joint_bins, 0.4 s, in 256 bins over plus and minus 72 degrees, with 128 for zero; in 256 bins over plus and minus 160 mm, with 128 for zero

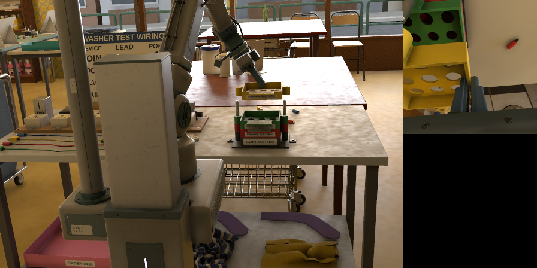R joints 17 32 9 92 -44 58 106, 597 -221 189, 0 -54 -84, 100 -1 1, 3. Torso joints 550. Camera -1064 -281 560, 94 16 -31, 15 -99 -6

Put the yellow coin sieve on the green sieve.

127 128 128 129 128 128 130 1 128
